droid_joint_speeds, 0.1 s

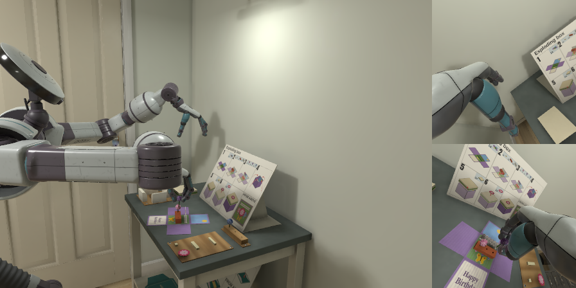R joints 127 35 -98 126 51 -96 101, 656 -39 908, 3 -9 -100, 98 -20 5, 13, tips 21 40 153, 34 73 155, 9 75 154. L joints 107 54 -46 95 62 -90 30, 834 371 1098, 0 0 -100, -100 0 0, 119, tips 22 14 152, 30 -130 154, 6 -130 154. Torso joints 349. Base. Camera 351 -1244 1400, 35 91 -21, 93 -36 2

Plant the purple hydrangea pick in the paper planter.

[-0.11, -0.10, -0.05, 0.00, -0.12, -0.04, 0.12, 1.00, 0.000, 0.000, 0.000, 0.000, 0.000, 0.000, 0.000, 0.000, 0.000, -0.01, 0.00, 0.00, 0.00, 0.00, 0.00, 0.00, 0.00, 0.000, 0.000, 0.000, 0.000, 0.000, 0.000, 0.000, 0.000, 0.000, 0.002, 0.000, 0.000, 0.00]
